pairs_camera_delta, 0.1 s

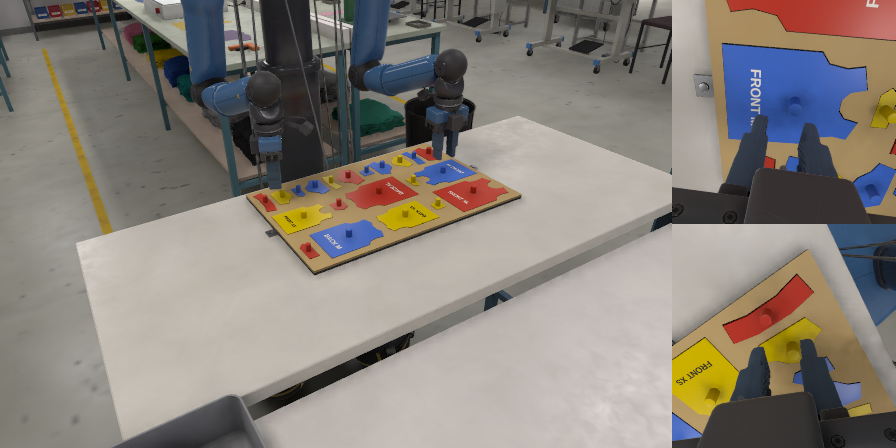R -146 -105 1244, 4 84 53, -11 -53 84, 30. L 279 -184 1339, 4 84 53, -92 24 -32, 30. Base. Camera 630, -4 -85 -53

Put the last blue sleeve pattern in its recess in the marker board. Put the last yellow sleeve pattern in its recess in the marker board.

R: position x=-38 y=+13 z=-18 rotation rx=-0.3 ry=-0.2 rz=+0.3 | L: position x=+49 y=-7 z=+7 rotation rx=+0.0 ry=+0.2 rz=-0.3 | base forward=+0 left=+0 turn_left=+0.0
